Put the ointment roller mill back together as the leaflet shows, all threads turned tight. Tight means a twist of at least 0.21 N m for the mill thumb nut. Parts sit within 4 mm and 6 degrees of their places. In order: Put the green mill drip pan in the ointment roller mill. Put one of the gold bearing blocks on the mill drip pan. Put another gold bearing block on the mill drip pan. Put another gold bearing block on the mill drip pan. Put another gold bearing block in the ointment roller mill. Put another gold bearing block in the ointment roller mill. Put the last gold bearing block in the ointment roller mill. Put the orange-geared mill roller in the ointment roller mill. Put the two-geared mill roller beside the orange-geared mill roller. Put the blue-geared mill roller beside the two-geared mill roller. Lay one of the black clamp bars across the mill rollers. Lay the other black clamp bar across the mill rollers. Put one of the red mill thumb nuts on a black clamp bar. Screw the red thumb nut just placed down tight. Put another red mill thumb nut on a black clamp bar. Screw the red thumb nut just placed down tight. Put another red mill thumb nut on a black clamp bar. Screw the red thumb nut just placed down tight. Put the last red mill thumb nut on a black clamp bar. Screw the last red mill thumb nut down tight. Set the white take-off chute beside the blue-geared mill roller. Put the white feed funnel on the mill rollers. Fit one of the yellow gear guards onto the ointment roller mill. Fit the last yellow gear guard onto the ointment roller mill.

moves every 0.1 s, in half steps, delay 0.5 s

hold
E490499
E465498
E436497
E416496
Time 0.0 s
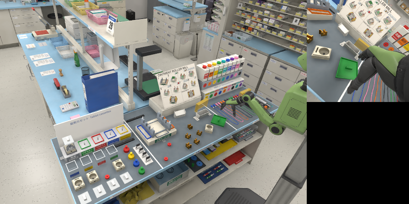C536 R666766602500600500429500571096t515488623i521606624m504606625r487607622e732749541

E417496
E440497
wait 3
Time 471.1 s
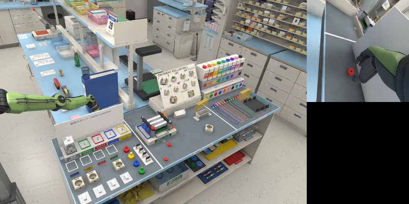C536 R421787575498599484599500489042t515518625i523575626m506575625r490540566e364705528

hold
hold
hold
hold
R498500498t500506500i501494500m500496500
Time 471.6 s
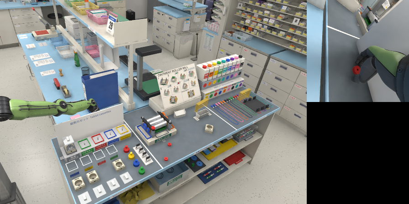C536 R422795576498599483599500488042t515518625i523575626m506575625r490540566e365715528

Rt500513500i501486500m500488500
Rt500513500m500488500
R498500500t500505500i500492499m500495500
hold
Rt501506498i499496499m500498499
Rt502511497i499494499m500495498r500500497
Rt502509498i499495499m500496499
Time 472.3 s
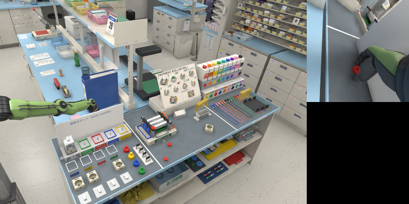C536 R422795575498598483599500488032t515523625i524570626m506571626r490540566e364715528

Rt501509498i499494499m500496499r500500497
Ri499493498r500500497
Rr500500497
Rm500496498
Rt501510497r500501497
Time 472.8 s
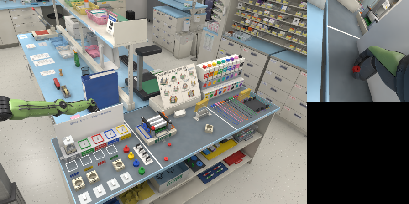C536 R421796576498598483599500488021t515529624i524563626m506565625r490540565e364715528

hold
Rr500501497
hold
Rt502511497r500501498
hold
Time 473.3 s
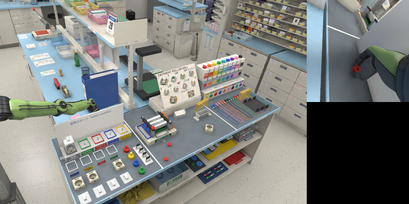C536 R421796576498598483599500488020t514528625i525562626m506564625r490540560e364715528

Rm500495498r500501499
Rr499501499
Rt502511497i498493498
R500494500500504500500t502512497
R500486500500508498500
R500472502499512496500
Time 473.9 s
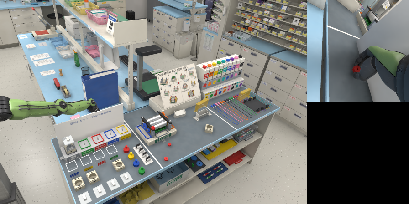C536 R421796575498598483599500488020t514529624i525563626m506565625r490542556e364715528

R500458502499518496500
R508440509498514498500
R516422524498498500500
R524408532496488503500
R524402534497482505500
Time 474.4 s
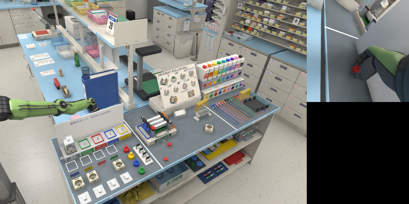C536 R421793576498598483599499483020t515529624i524563626m507564625r489543555e365715528

R520400531495480505500
R513398530495480505500
R505398530495478505500
R499398531495474507500
R489402532495472507500
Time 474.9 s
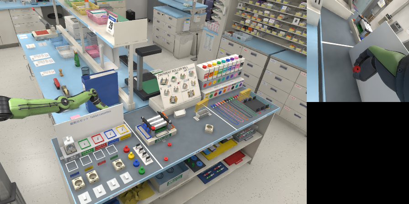C536 R426772582498598481599499485020t515529624i524563626m507564625r489543555e370707529

R478404534497470509500
R466408538499468508500
R456412540501468506500
R448416541503466506500
R440422543503464504500
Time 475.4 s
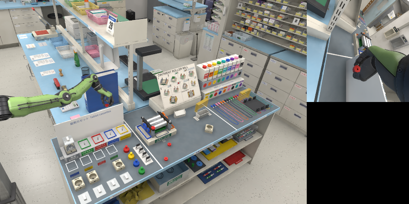C536 R427747589497597476600504505020t515529624i524563626m507564625r489543555e373699530

R434426542505466503500
R430432541506466501500
R424436540508466499500
R419440538508466499500
R415448535508468499500
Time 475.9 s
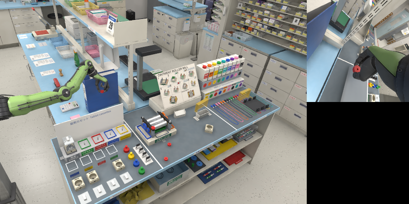C536 R417724599499597476594509534020t515529624i524563626m507564625r489543555e373693533

R408456532508468497500
R404466529508468497500
R399476526508468497500
R406488520506472497500
R419502514504478499500
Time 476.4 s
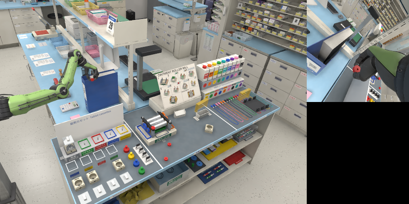C536 R395705611507598484576505565020t515529624i524563626m507564625r489543555e365692539

R445506510502486500500
R476504504
hold
hold
hold
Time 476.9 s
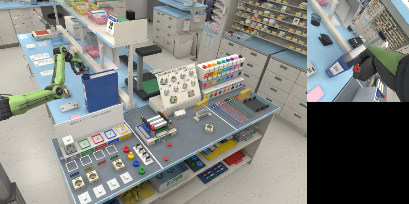C536 R371700617513599493557498582020t515529624i524563626m507564625r489543555e355697542

hold
hold
hold
R500500500
hold
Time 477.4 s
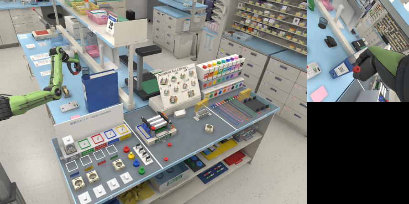C536 R368701618514599493555498584020t515529624i524563626m507564625r489543555e354698542

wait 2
B494500501
B484500503
B472500506
B462500508
B453500510
B445499511
B438499513
B434499512
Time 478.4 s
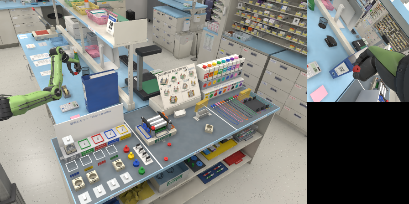C536 R368702617514599493554499584020t515529624i524563626m507564625r489543555e355698540

B433499512
B433499513
B435499512
B439499511
B445499510
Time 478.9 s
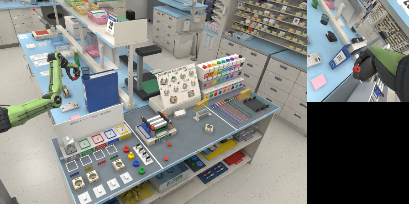C536 R372701595514599494551498586020t515529624i524563626m507564625r489543555e362698519

B453500509
B463500506
B473500505
B484500504
B494500503
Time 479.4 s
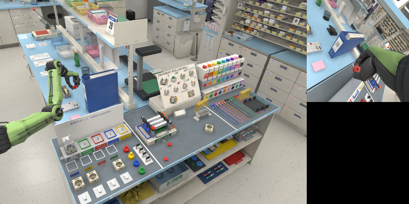C536 R380701567514599495547498588020t515529624i524563626m507564625r489543555e373698491

B497500505
B493500511
B487500518
B481499525
R500494494500498500500 B476499531
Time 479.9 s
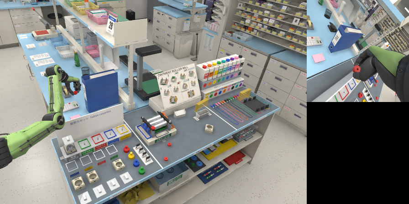C536 R385701552514599495545498589020t515529624i524563626m507564625r489543555e379698476

B472499536
R498500500 B468499542
B464498549
B460498555
R498498496 B456498558
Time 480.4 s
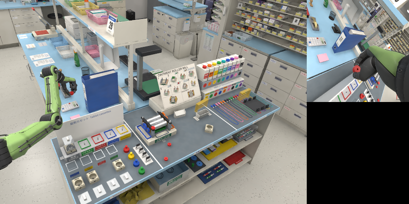C536 R376701551514599496539498592020t515529624i524563626m507564625r489543555e374698473

B452497563
B449497569
B447496572
R500498500 B444496575
B442496578
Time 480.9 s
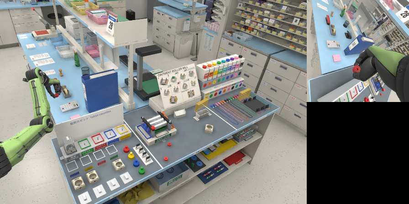C536 R353701541515599498522499598020t515529624i524563626m507564625r489543555e365698463

B439495580
B438495583
B437495584
R500500500 B437495584
B436494586
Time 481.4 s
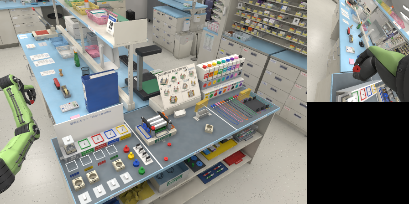C536 R322701518515599502495499600020t515529624i524563626m507564625r489543555e354698446

B436494586
B436494584
B437495582
B438495581
B440495580
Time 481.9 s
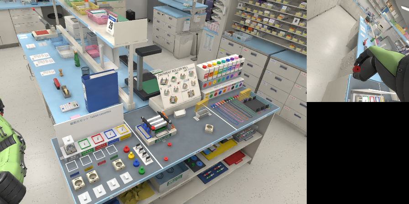C536 R295701482514599507465499593020t515529624i524563626m507564625r489543555e347698423

B442495578
B444495574
B446495570
R501500502 B449496566
B453496561
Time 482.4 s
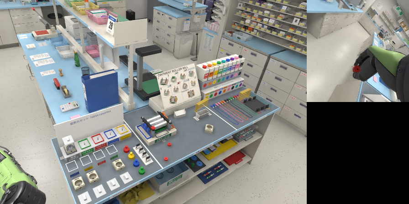C536 R281701439511599511437499578020t515529624i524563626m507564625r489543555e349698400

B457497556
B460497551
R498500500 B464497544
B468498539
B473498530
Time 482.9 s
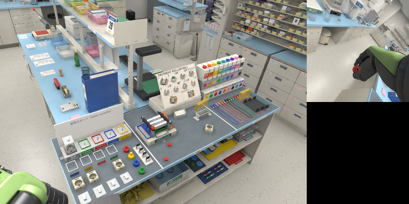C536 R280701400508599513418498558020t515529624i524563626m507564625r489543555e355698381

R498500502 B477499524
B482499518
B487499513
R498500502 B492499509
R498500500
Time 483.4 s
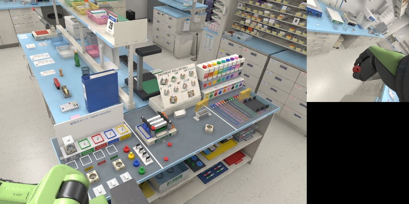C536 R284701375505599514409499542020t515529624i524563626m507564625r489543555e361698371

B496499502
B489499502
B479499502
B470499496
B461500492
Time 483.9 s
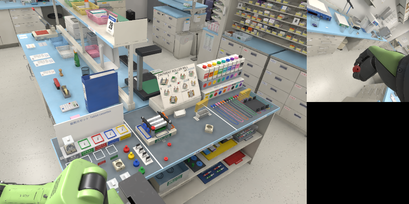C536 R288701367504599515407499536020t515529624i524563626m507564625r489543555e365698368

B453500490
B446501491
B441501492
B436501493
B433502495
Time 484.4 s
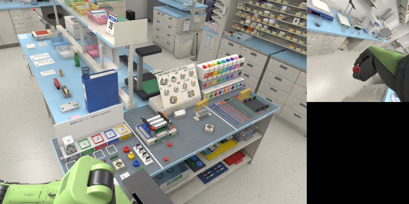C536 R295701368504599515406499534020t515529624i524563626m507564625r489543555e374698373

B430502496
B429502498
B429502500
B430502500
B433502502
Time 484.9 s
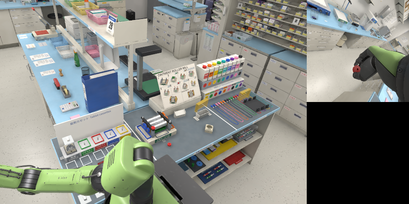C536 R320701387504599515406499534020t515529624i524563626m507564625r489543555e400698393

B436501503
B441501504
B447501504
B454501503
B462501503
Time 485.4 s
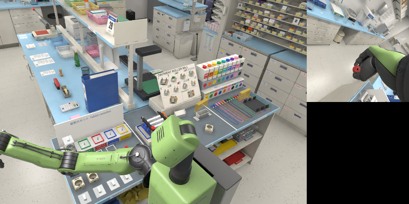C536 R350701412504599515406499535020t515529624i524563626m507564625r489543555e430698416

B470501503
B479501503
B488501503
B496501500
B498501491
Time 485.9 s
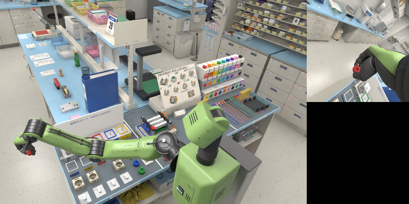C536 R373701428504599515406498534020t515529624i524563626m507564625r489543555e451698431

B495501478
R502500506500502500500 B490501465
B486502456
B483502449
R504496502 B480502443
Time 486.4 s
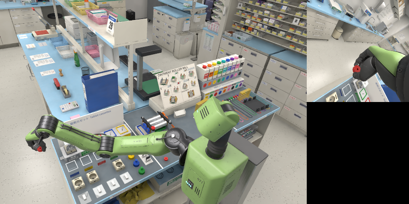C536 R379701431504599515406498534020t515529624i524563626m507564625r489543555e456698435

Rt501512497i500493498m499496499 B478502437
B476502430
B476503426
R503498503 B475503423
B475503424
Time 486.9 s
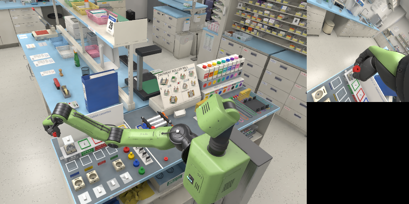C536 R392701466506599514413499549020t515529624i524563626m507564625r489543555e471698460

B474503424
B475503427
B477502432
R501500497 B479502438
B482502443
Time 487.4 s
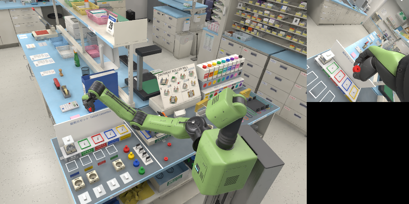C536 R430701521510599512430499571020t514529624i525562626m506565625r489543555e504697494

B484502451
R497500497 B487502461
B490501470
R497500497 B494501481
B498501490
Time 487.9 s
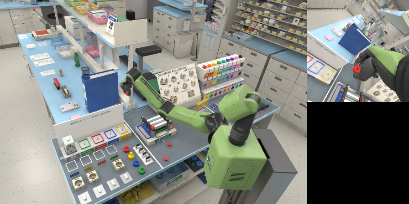C536 R475701559512599509449499586020t514529624i525562626m506565625r489543555e536697512

R493500496
hold
Rt503511498i498493498
hold
R504500501500500500500
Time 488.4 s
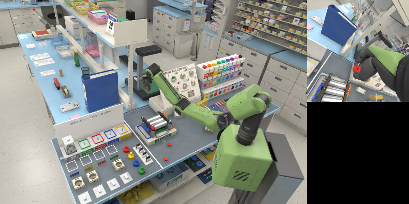C536 R503701574513599507462499592020t514529624i525562626m506565625r489543555e557698520

R500500500
R499500499
hold
hold
hold
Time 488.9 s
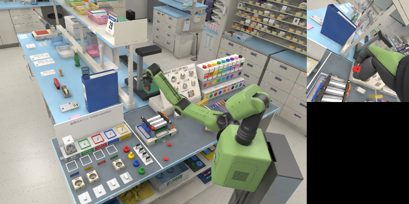C536 R503701575513599507462499592020t515529625i525562626m506564625r489543555e558698520

R497522500499500499500
R490550501499500496500
R484578501499500496500
R482592501499502496500
R480600500
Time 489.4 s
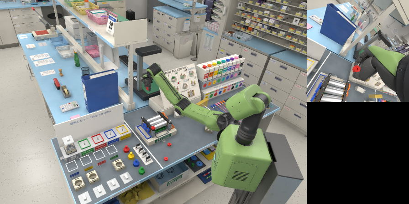C536 R504701575513599507462499592020t515529625i525562626m506564625r489543555e558698520

R480602500500500500500
R480602500501498501500
R480598500501496504500
R484592501501496504500t501512497
R487580501501494501500
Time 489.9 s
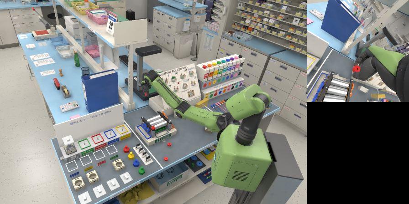C536 R501716575516598506462501593020t515529625i525562626m506564625r489543555e559704518

R490562501500494500500
R493544501500494500500
R496522499
R499506499
R500498500500500500500
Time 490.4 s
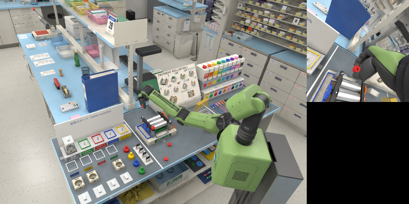C536 R496742575515599506461500592020t515529625i525562626m506564625r489543555e561713514

hold
hold
hold
R501508499
R501516499
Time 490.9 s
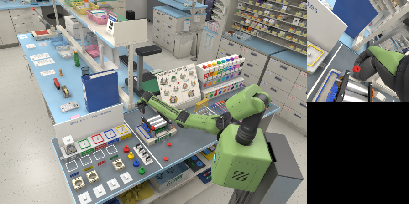C536 R495752576515599507457500590020t515529625i525562626m506565625r489543555e561716512

R503526500
R501530501
R500526500
R499518499500500500500
R500510500500500500500
R501504499
hold
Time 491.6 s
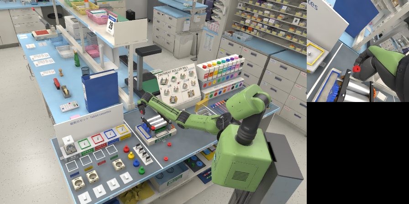C536 R495755576515599507457500590020t515529625i525562626m506565625r489543555e561717512

hold
hold
hold
hold
hold
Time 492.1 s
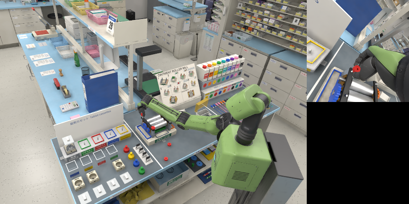C536 R495760576515599507457500590020t515529625i525562626m506565625r489543555e562718511

hold
R500502500
R500510500e500510500
R500516500e500516500
R500512500e500514500
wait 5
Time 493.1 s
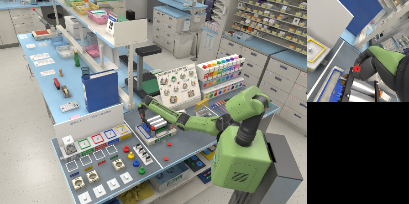C536 R495762576515599507457500590020t514529625i525562626m506565625r489543555e562720511

R500504500
R500512500e500512500
R499514499e500518500
R499508499
hold
hold
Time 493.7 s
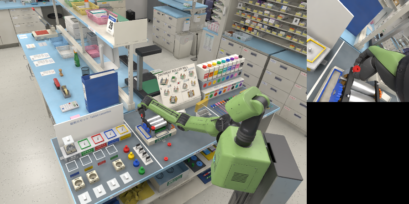C536 R495762576515599507457500590020t514529625i525562626m506565625r489543555e562720511

hold
Rt501509498i498494498
Rt501503499i499498499m500498499
Rt500499500i500501500m500501500
Rt500498500i501502500m500502500
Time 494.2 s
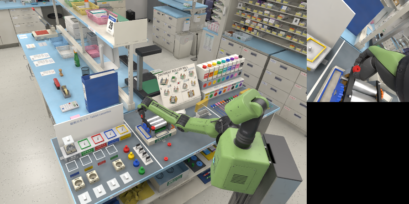C536 R495764576515599507457500590021t514528625i524563626m506565625r489543555e561723511

Rt500497500i500503500m500503500
Rt500496500i500504500m500504500
Rt501494500i499509500m500507500r500498504
R500500500i499507500m500504500r501497506
Rr501498508
hold
Rr500500505
R501502499499506504500i500499500m501500500
R503504500497514508500
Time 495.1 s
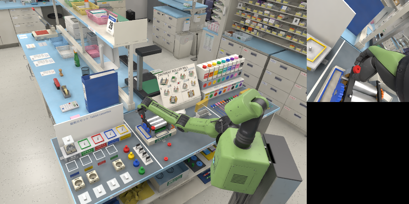C536 R495764576515599507457500590033t515523625i524570626m506571625r489542557e561723511

R504504501496522513500
R504502501496528516500
R503500500494528517500
R500498503496526516500
R484494515497514514500
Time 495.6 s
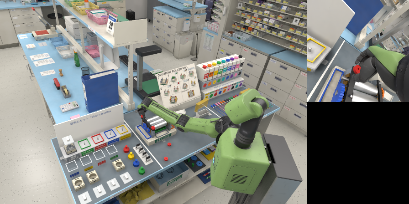C536 R495765576513599506460500592037t515521625i524573626m506572625r490540566e562723511

R469492531497502511500
R471494537497494506500
R487498538499494504500t500502500
R510500535501500501500t499505499
R527500530503504497500t498506499
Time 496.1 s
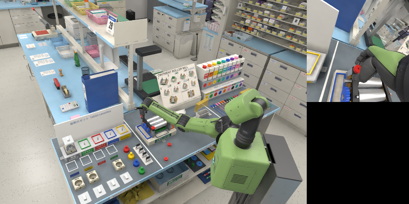C536 R494765577499600500482500598036t515521625i524572626m507572625r490540566e561722512

R539500514503506494500t495506499
R542502498503506492500t491503499
R536504479503504492500t489497500
R517504463501502493500t491492501
R493504462499500499500t495490502
